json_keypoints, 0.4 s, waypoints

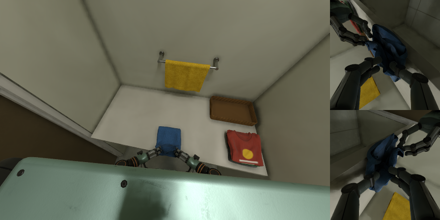R 291 -65 51, 58 73 -36, -18 54 82, 21, tips 0 -21 146, 12 16 146, -12 19 147. L 290 66 50, 58 -73 -36, 16 54 -83, 18, tips 0 19 145, 12 -15 146, -12 -19 146. Base. Head 5 57. Camera 120 6 790, 54 5 -84, 9 -100 0
{"right": {"points": [221.1, -152.5, 93.9, 294.1, -75.9, 33.9, 287.0, -53.7, 67.3], "thumb": [0.0, -20.6, 145.6], "index": [11.5, 15.5, 146.2], "middle": [-11.5, 19.0, 146.7]}, "left": {"points": [220.3, 154.1, 92.9, 293.1, 76.8, 33.8, 286.8, 56.1, 65.6], "thumb": [0.0, 18.9, 145.0], "index": [11.5, -14.7, 146.0], "middle": [-11.5, -18.8, 146.4]}, "base": [0.0, 0.0, 0.000], "head": [0.087, 0.995]}

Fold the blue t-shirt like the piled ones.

{"right": {"points": [220.8, -149.6, 97.6, 294.6, -75.2, 34.2, 285.9, -48.5, 74.4], "thumb": [0.0, -24.0, 145.9], "index": [11.5, 22.2, 146.4], "middle": [-11.5, 22.0, 146.7]}, "left": {"points": [218.6, 152.0, 96.6, 292.5, 77.8, 33.3, 284.8, 51.9, 73.0], "thumb": [0.0, 23.8, 145.5], "index": [11.5, -21.6, 146.1], "middle": [-11.5, -21.7, 146.4]}, "base": [0.1, 0.0, 0.000]}
